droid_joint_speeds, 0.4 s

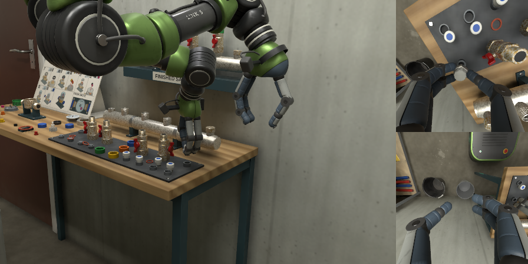R joints 9 -12 120 -39 -95 -111, 378 -335 195, 0 0 -100, -8 100 0, 37, tips 0 -28 146, 12 27 147, -12 27 147. L joints -47 21 56 -38 -91 -68, 457 -81 55, 0 0 -100, 49 87 0, 17, tips 0 16 144, 12 -19 147, -12 -17 146. Torso joints 790. Base. Camera -298 -688 375, 77 58 -28, 61 -79 3

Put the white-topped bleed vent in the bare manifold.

[0.00, 0.00, 0.00, 0.00, 0.00, 0.00, 0.71, 0.000, 0.000, 0.000, 0.000, 0.000, 0.000, 0.000, 0.000, 0.000, 0.22, -0.19, 0.65, -0.02, -0.43, -0.18, 0.98, 0.000, 0.000, 0.000, 0.000, 0.000, 0.000, 0.000, 0.000, 0.000, 0.000, 0.000, 0.000, 0.000]
